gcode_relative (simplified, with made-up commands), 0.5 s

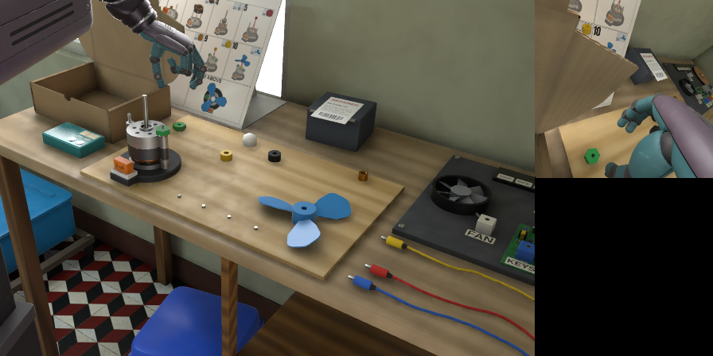R 639 -7 121, 0 -1 -100, 31 -95 1, 49, tips 15 15 124, 24 79 125, 7 79 125, -10 41 66, -22 39 59. Base. Camera -455 -411 583, 84 16 -51, 20 -98 3

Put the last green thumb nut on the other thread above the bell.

G91 G1 X0.5 Y-0.3 Z-58.9 A0.0 B0.0 C0.0 S49.2
